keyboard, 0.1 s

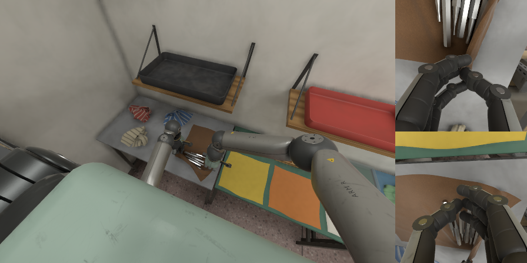R 81 785 331, 1 98 17, -38 17 -91, 0, tips 0 -6 145, 23 3 147, 0 8 148, -23 3 146. L -119 785 416, 0 100 0, -39 0 -92, 0, tips 0 7 145, 23 5 143, 0 -9 148, -23 6 143. Base. Head 23 54. Camera 845, 0 82 58, 100 0 0

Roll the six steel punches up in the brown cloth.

R> d1 w3 i1 L> d1 w3
